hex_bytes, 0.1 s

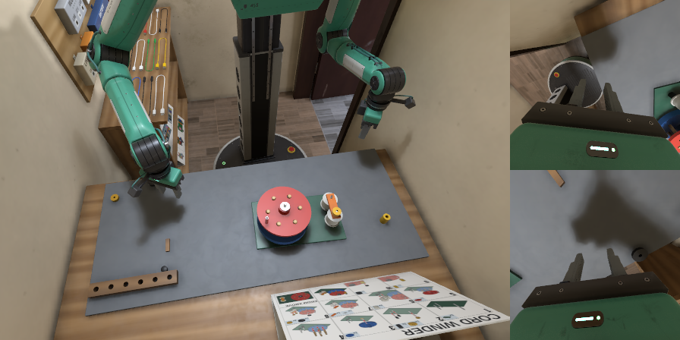R -266 772 432, 1 100 0, -95 1 30, 46. L 375 719 643, 0 100 0, -37 0 -93, 35. Base. Camera 851, 0 83 56, 100 0 0

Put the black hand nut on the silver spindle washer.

7C48798247FE7FE7B6869800800800800800800AE2800800800
